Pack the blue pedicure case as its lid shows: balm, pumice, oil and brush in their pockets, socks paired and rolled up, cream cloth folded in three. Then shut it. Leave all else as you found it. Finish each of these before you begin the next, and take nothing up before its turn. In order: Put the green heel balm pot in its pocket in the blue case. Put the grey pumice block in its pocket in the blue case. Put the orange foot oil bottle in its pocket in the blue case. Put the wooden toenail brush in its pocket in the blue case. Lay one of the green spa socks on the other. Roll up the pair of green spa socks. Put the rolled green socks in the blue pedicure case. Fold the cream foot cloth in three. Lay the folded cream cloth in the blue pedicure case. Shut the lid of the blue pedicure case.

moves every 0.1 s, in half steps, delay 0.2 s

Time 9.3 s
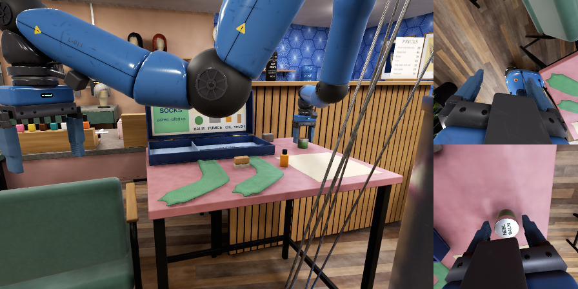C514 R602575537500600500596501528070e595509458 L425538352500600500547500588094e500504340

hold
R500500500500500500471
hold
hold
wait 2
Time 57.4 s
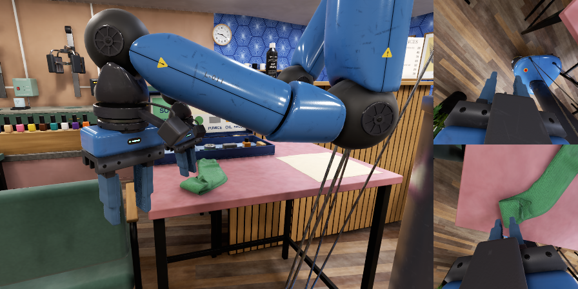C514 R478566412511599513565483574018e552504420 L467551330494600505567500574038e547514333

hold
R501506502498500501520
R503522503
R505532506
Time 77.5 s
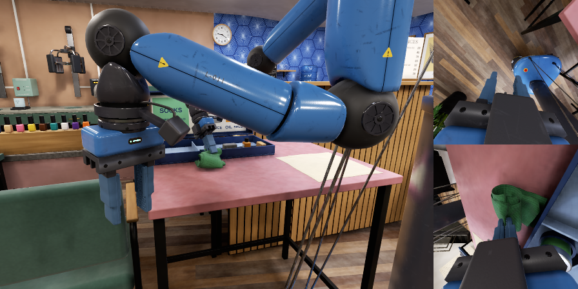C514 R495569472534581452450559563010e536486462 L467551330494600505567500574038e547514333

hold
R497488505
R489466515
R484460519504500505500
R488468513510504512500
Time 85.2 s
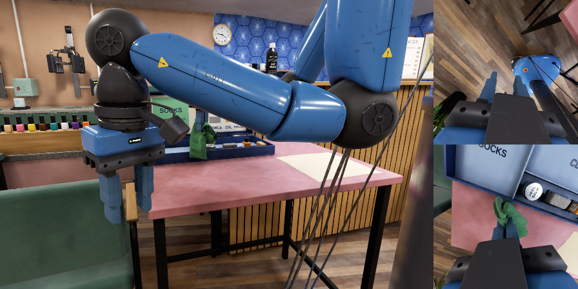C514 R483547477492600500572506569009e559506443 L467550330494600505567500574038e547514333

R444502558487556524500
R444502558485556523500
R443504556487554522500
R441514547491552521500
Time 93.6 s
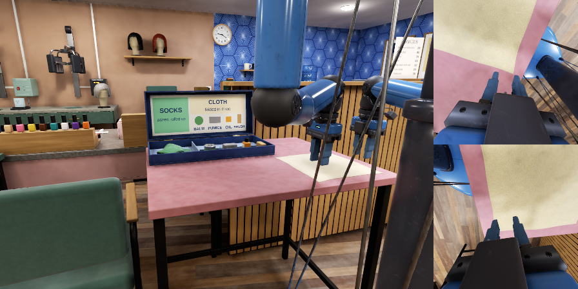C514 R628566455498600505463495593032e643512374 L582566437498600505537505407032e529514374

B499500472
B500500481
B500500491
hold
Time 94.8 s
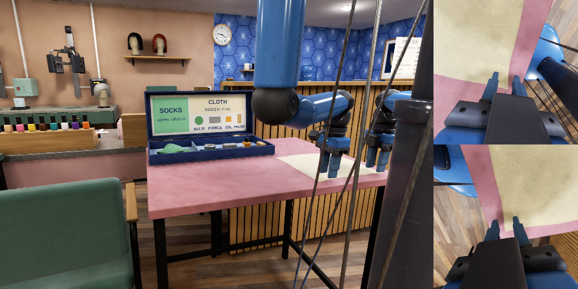C514 R636578450499600505471495596032e644512368 L589578436498600505529505405032e530514381

hold
hold
R499504504500498500469 L499506504500500500468
R498504509 L498506509
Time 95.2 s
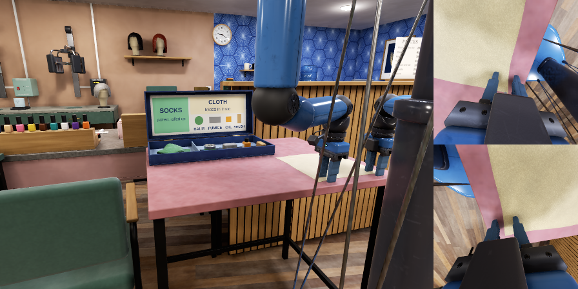C514 R636580450499600505471495596031e644512368 L588580436499600505529505405032e530514381

R496504513 L496504513
R495504515 L495504515
R495504515 L495504517
R496506513 L496506513
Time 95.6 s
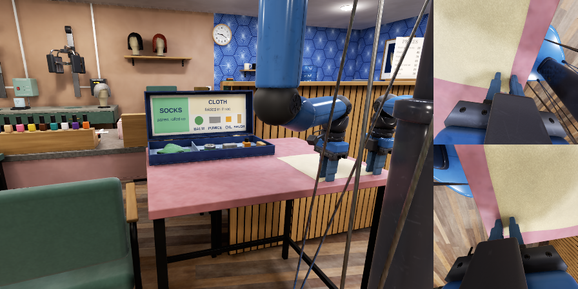C514 R635580451499600505470495595012e644512370 L588580437499600505529505405016e530514381

L497506507
hold
hold
R496484511494500499500 L494486511494500499500
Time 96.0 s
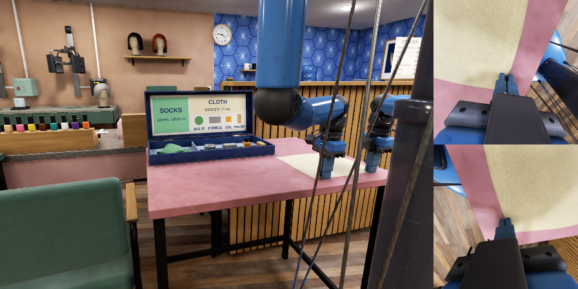C514 R634580454499600505470494595002e644513372 L588580440499600505529505405007e531514382

R493466526489500498500 L488466525489500498500
R488458543485500495500 L485462539485500497500
R485462550480500494500 L485464550481500496500
R484474554477500494500 L482474554477500494500
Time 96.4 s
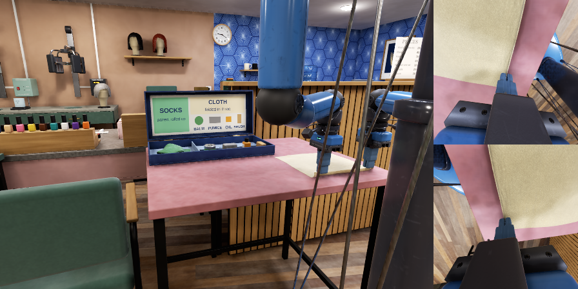C514 R633575457500600501470499595001e644513376 L586575443500600500529500404002e532514383

R483488558474500493500 L483484558476500492500
R481498561476500492500 L483498558476500492500
R483506558476500492500 L482508556477500494500
R485516550480500494500 L485516550481500496500
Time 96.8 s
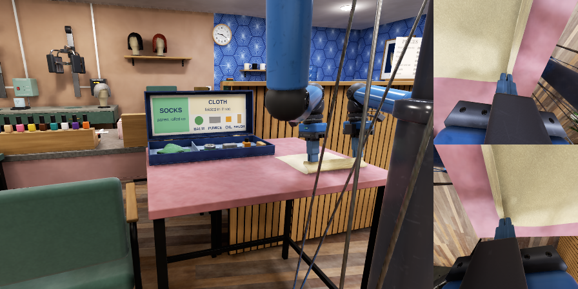C514 R630571470505598483471518594001e641513398 L583571455506598483529482406002e540513394

R486522543485500495500 L488522541483500495500
R489524537485500495500 L488524535485500497500
R490522531487500496500 L490522532489500496500
R493514518 L494514520
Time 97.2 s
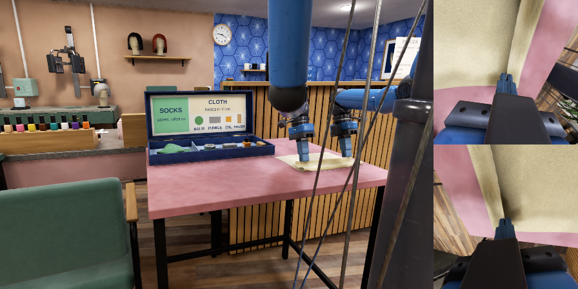C514 R626575481510594469472533590001e636508419 L579575466510594468528466410002e544510409

hold
R500500498500500500500
hold
L500498500498500500500
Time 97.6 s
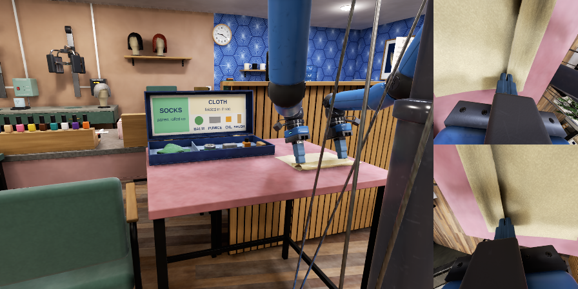C514 R625577484511593464472537589001e634504429 L578578470511593465527463411002e546508416

L500500502
hold
hold
hold
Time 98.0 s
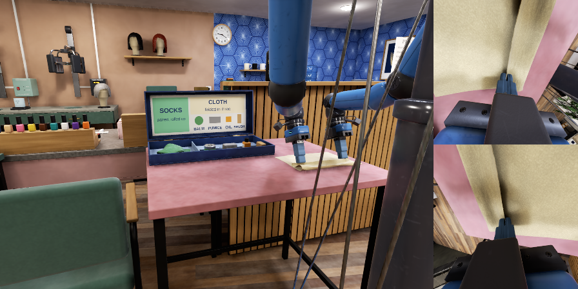C514 R625577484511593464472537589001e634503429 L578577470511593464527462411002e546508417

R502498498500500500517 L500498498500500500516
hold
R500500500
hold
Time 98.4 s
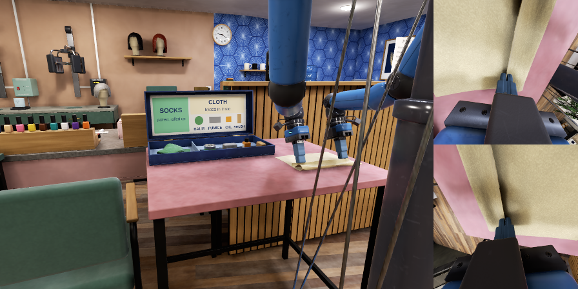C514 R625577484511593464472537589002e634504429 L578577469511593464527462411002e546508417

hold
hold
R500500502502500500500 L500500502502500500500
R495500515511500504500 L495500515513500504500
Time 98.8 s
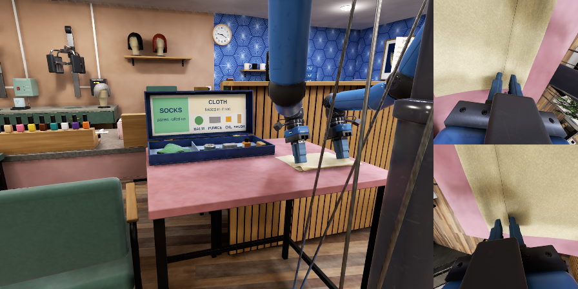C514 R625577484511593464472537589018e634503429 L578577470511593464527462411018e546508417

R490500531522500506500 L490500531524500508500
R489498537528500507500 L489498539528500509500
R489492537528500509500 L489494539528500509500
R490474532526500509500 L490474531526500507500
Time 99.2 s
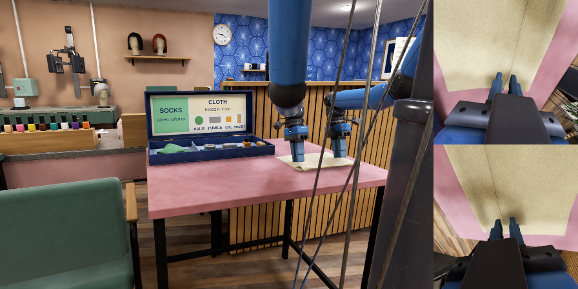C514 R624577488508596475471527592018e634504427 L577577474508597475528474408018e545508415

R491456528524500508500 L491456526522500506500
R488460543517500505500 L488460541515500505500
R482474565509500502500 L482474565509500504500
R477488582 L477488582
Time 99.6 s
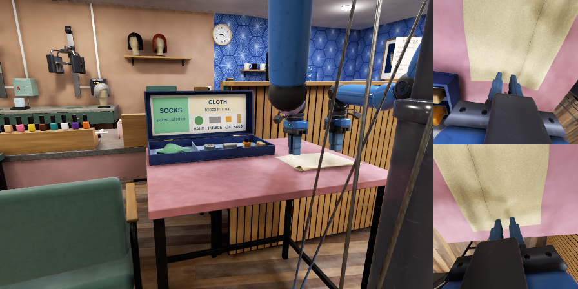C514 R621571496502600493470507595018e636507421 L575571481502600493529492405018e545510411

R477496582 L477496582
R485498552 L484500552500500498500
hold
R499498494500500500500
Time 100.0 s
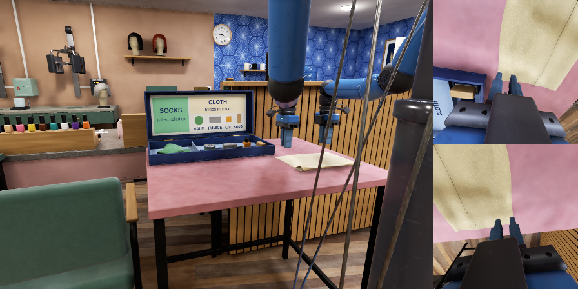C514 R617569512502600495470505595018e632499436 L570569498501600495529495405018e546505423

hold
hold
R500500502
hold
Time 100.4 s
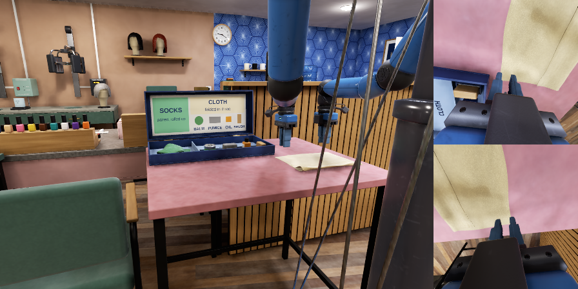C514 R617568512502600495470505595018e632498438 L570568498502600495529495405018e546504424

R501502504 L501502504
R501500504 L501500504
hold
R500498500
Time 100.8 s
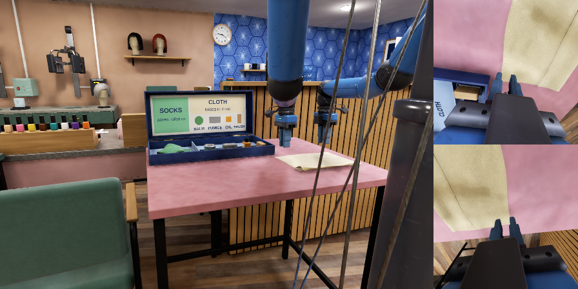C514 R617569513502600495470506595018e632497438 L570569499502600495529495405018e546504424

hold
hold
R500520500500500500514 L500520500500500500514
R500538498 L498540500
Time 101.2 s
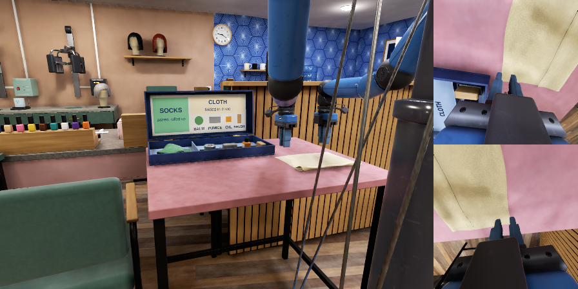C514 R617569513502600495470505595018e632497439 L570569499502600495529495405018e546504425

R499544496 L498544500
R498538498 L500538500
R498532498 L500532500
R500524500 L500524500
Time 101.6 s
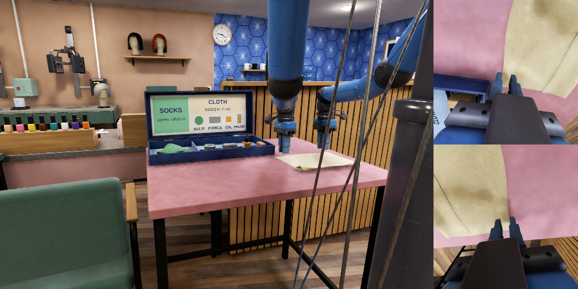C514 R617576513502600495470506595025e631496440 L570577499502600495529495405021e547503426

R500514500 L500512500
R502506498
L500506500498500500500
hold
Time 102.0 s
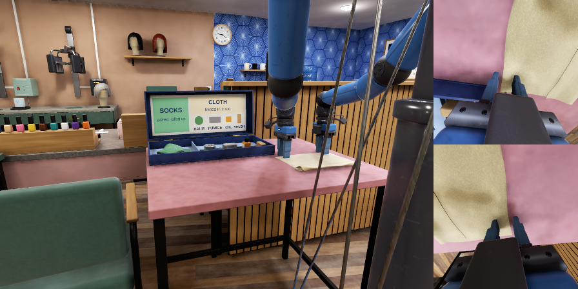C514 R616580513502600495470505595033e631494442 L570580499502600496529496405032e547503427

hold
R503506495498500500468 L501506496500500500468
R504506491 L502506491
R504506487 L504506487498500498500
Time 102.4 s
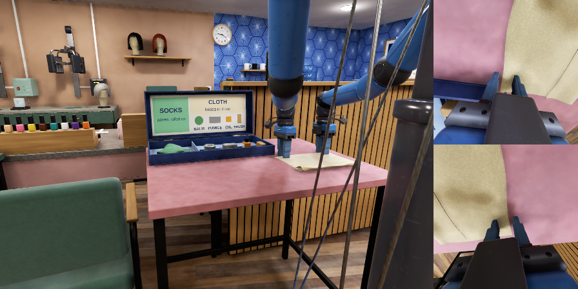C514 R616580513501600496470504595032e631495442 L570580499501600496529496405032e547503427

R505506483 L505506483
R506506480 L505506483
R506506487 L501506485
R507506493 L495512487
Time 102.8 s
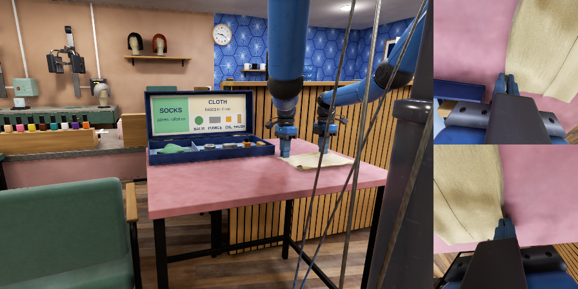C514 R617580511501600495470505595002e631496440 L571580497502600496529496404004e547504425

hold
hold
hold
R508490490504500499500 L497490484501500504500
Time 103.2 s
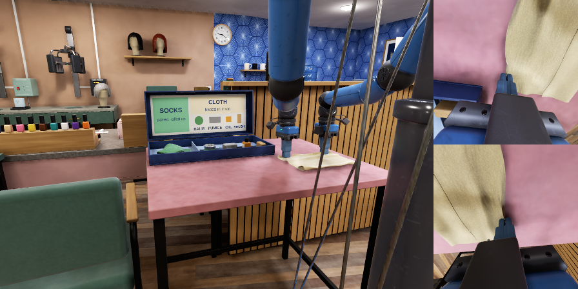C514 R617580510501600495470505595002e632498438 L571580496503600496529495404002e547504424

R510472480508500500500 L501470471507500507500
R514462469513502502500 L507464460514498508500
R514464459517502505500 L511464451520498506500
R515470452522500506500 L513470442524500508500
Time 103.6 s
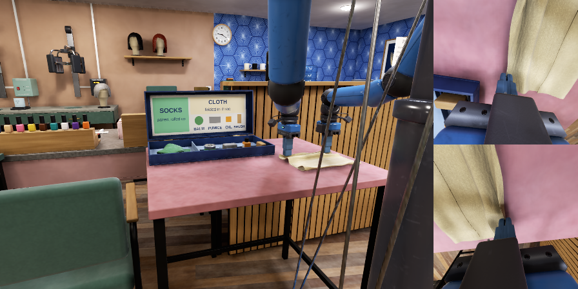C514 R618576507500600499470501595002e633502432 L572576493500600500529500404002e546507419

R516478448524500508500 L515482440524500510500
R518490448526500507500 L517494440524500508500
R519498450528500507500 L517500438522500508500
R517504452528500507500 L517504440520500508500
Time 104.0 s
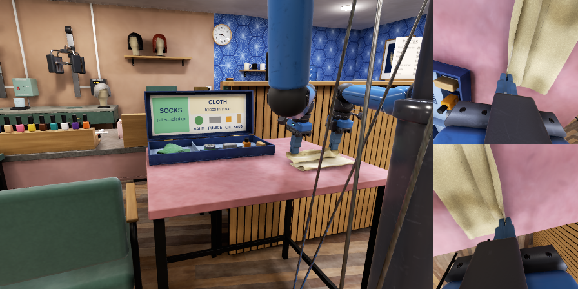C514 R621571496495599516471483594002e638510412 L575571480495598518529519406002e543512401

R516508454524500508500 L516508444520500506500
R514512459522500506500 L513514451520500506500
R511516463519500504500 L510518457520500506500
R510518468517500505500 L509520462517500505500
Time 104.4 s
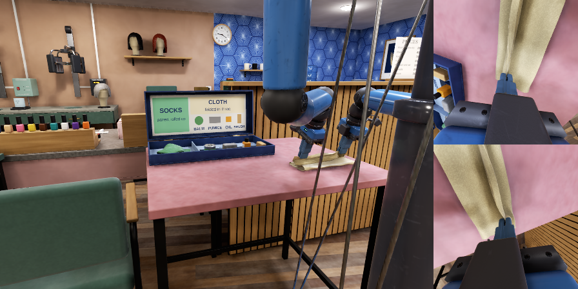C514 R625572486489593534472464589002e642514389 L579572468490594533528535410002e536514387

R511518471515500503500 L510520466515500505500
R507510482509502502500 L504512479
R503502495 L500504492502500502500
hold
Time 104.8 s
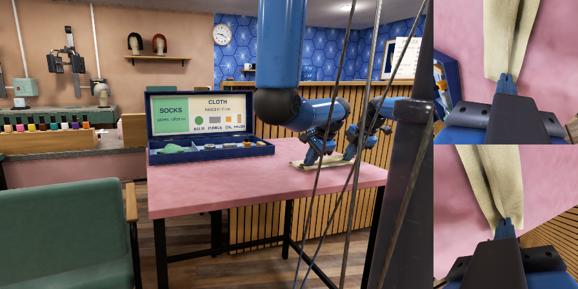C514 R627576479486589544474453585002e644513375 L582576460487588545526547415002e531514381

L498502500
hold
hold
hold
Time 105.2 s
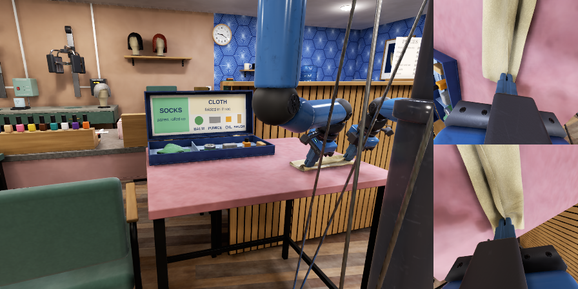C514 R627576479486588545474453584002e644513374 L582576460487588545526547416002e530514381

R500500500500500500516 L498500500500500500516
hold
hold
hold
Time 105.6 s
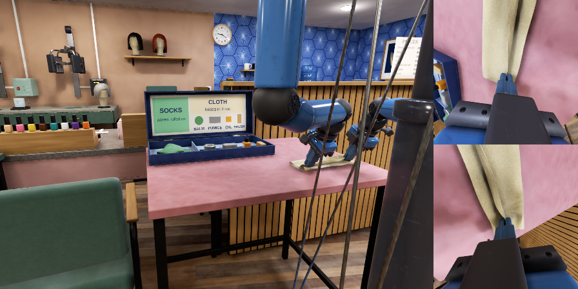C514 R627576479486588545474453584002e644513374 L582576460487588545526547416002e530514381

hold
hold
hold
R504500489491500496500 L504500489491500498500
R509502474476500492500 L509502472477500494500
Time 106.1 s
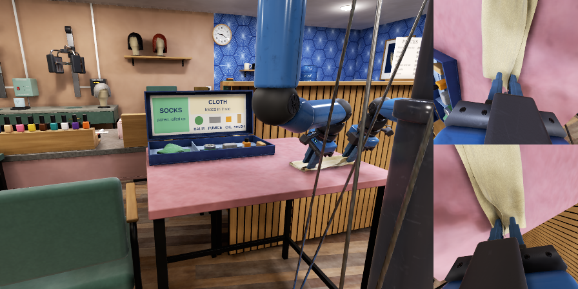C514 R627576479486588545474453584018e644513374 L582576460487588545526547416018e530514381

R511498463466500490500 L511498461466500490500
R513494461463500489500 L513494461463500489500
R510480468466504490500 L508480468465494488500
R508460480468512492500 L504458479467488488500
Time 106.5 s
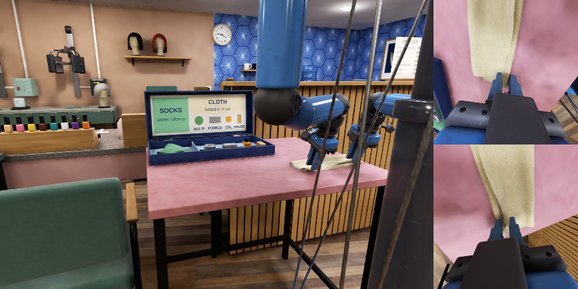C514 R629576473491596528472471591018e644513377 L583576454492596528528529408018e531514381

R505458493473526495500 L497458494475474488500
R505474505480542500500 L491474506484458491500
R505488513486552503500 L486488513491448494500
R505494515490556502500 L487496517495444495500
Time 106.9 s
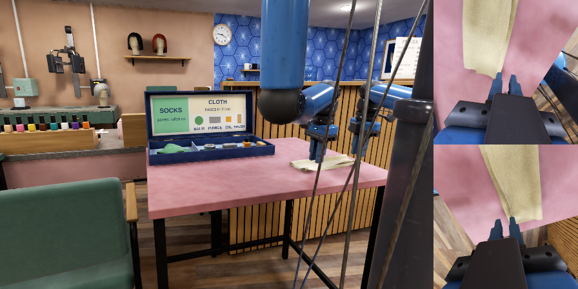C514 R630569470498600507485492599018e643514385 L584569450498600507543507410018e534514384

R503496516494556501500 L485500517497444494500
R503500516494556503500 L485500517497444494500
R503500518494556503500 L485500517497444494500
R503500516494556503500 L485500519499444496500
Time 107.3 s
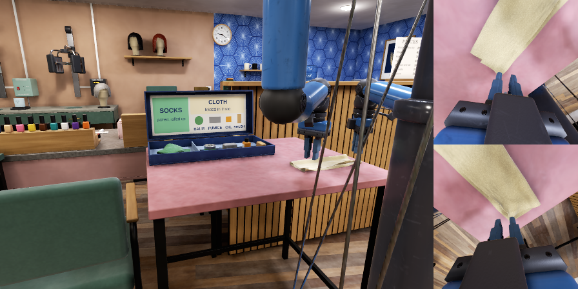C514 R631568473498600501527499596018e642514392 L581568454502600502577500436018e535514386

R503500518496556503500 L485500519499444496500
R503502516496556503500 L487500519497444494500
R503500516494556503500 L485502517497444494500
R503500518494554503500 L485502517497446496500
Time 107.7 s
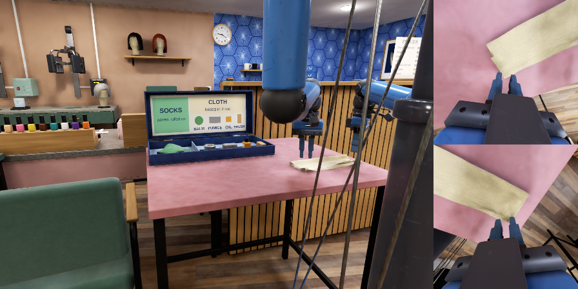C514 R632568477495600499565504576018e641513397 L577568458505600502596496474018e536514387

R503500518494554501500 L485500517497446496500
R503500518494556501500 L485500519497444494500
R502500512496542503500 L490500514499458496500
R501500504500518502500
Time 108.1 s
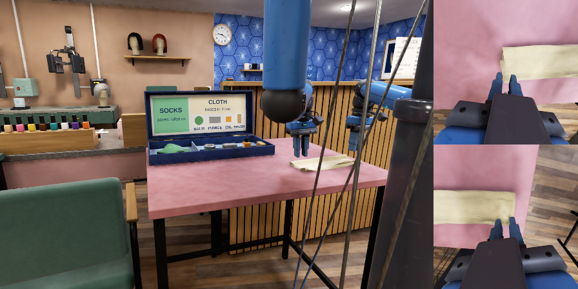C514 R633568481493600497590508542018e642513402 L574568462507600502598492516018e536514388

L500500500500496500500
L500500498500500500500
hold
hold
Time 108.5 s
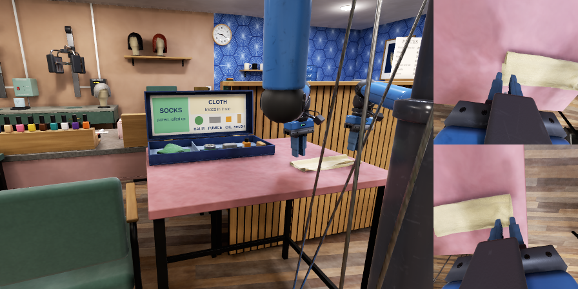C514 R633568482491600498595509529018e642513403 L573568463508600503595491530018e536514389

hold
R500498498 L499498496
R499498496
hold
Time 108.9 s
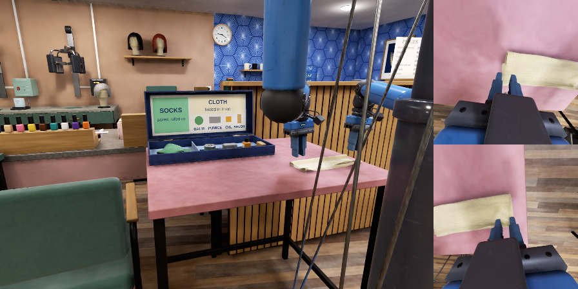C514 R633568482491600498595509529018e642513403 L573568463508600503595491529018e536514389

hold
hold
R500518508500498500524 L503518504500496500524
R499538516500494500500 L505538507500494500500
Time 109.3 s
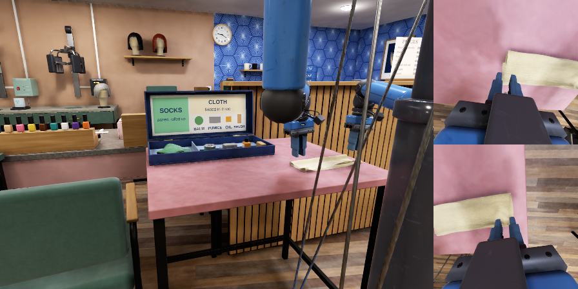C514 R633568481491600498595509530018e642513403 L573568463508600503595491529018e536514388

R499544518500494500500 L507544507500494500500
R499540515500496500500 L505540507
R500534508 L503532504500498500500
R499526504 L500524500
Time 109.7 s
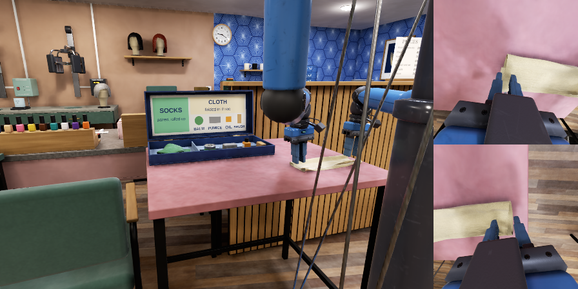C514 R633576484492600497594509533042e642512406 L574576464508600503594491533024e537514389

R500514500 L500514498
hold
hold
R495506497498500500460 L505504503500500500460
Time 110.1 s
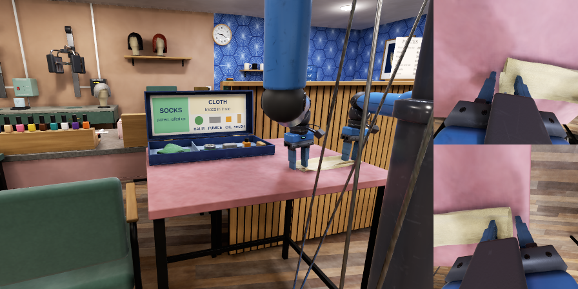C514 R633580485492600498594509533042e641512408 L574580464508600503594491533042e537514390

R489506494498500500460 L511504504500500500460
R484506493500500502460 L515504505500500498460
R482506493 L518504507
R482506493 L518504509
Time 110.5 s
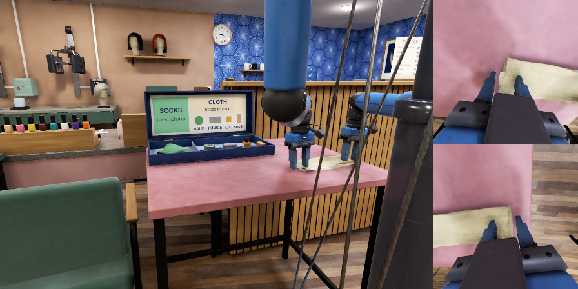C514 R632580485493600498594507533043e641512407 L575580464507600502594493533043e537514391

R484506493498500502490 L516504507502500498490
R493506495498500500493 L509504502500500500493
R497506496498500500491 L502504500500500500491
R500506498498500500491 L500504500500500500491
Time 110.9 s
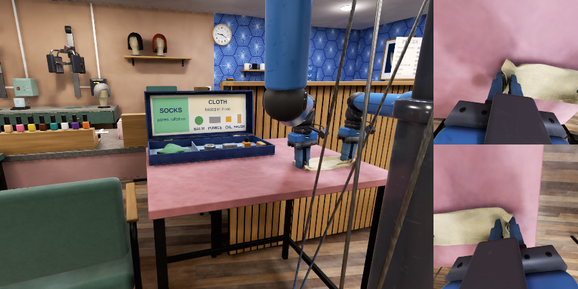C514 R628580484492600498594508533018e641512406 L579580466508600503594491534018e538514393

R500506498500500500491 L498504498498500500493
R500506498500500500492 L498504498498500500495
R502506498500500500495 L498504498498500500495
R502508500 L500504498498500500495
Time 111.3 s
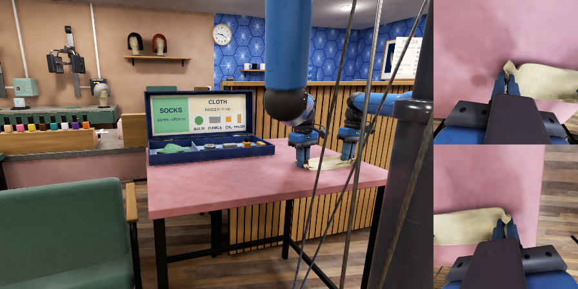C514 R628580484492600498594509534009e641512406 L579580466509600504594491534010e539514393

hold
L498506498
hold
R502508500498500498490
